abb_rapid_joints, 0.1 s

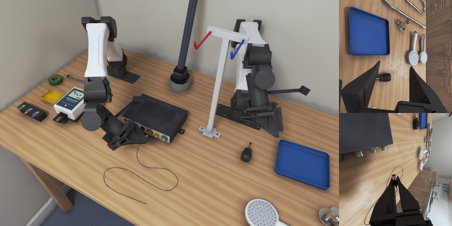R joints 31 33 88 25 47 42, 397 64 81, -1 79 -61, -4 61 79, 10. L joints -23 -62 148 54 105 -120, 204 449 147, 48 48 -73, 87 -15 47, 75. Camera 802 377 752, -60 -33 -73, -47 88 0
T_ROB_R: MoveAbsJ [31.0,33.3,88.4,24.9,46.9,42.2], vmax, fine, tool0;
T_ROB_R: g_MoveTo 10.0;
T_ROB_L: MoveAbsJ [-23.3,-62.3,147.7,53.9,104.6,-119.6], vmax, fine, tool0;
T_ROB_L: g_MoveTo 75.0;

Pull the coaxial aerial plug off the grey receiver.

T_ROB_R: MoveAbsJ [32.0,31.3,84.5,27.2,44.4,45.9], vmax, fine, tool0;
T_ROB_R: g_MoveTo 5.2;
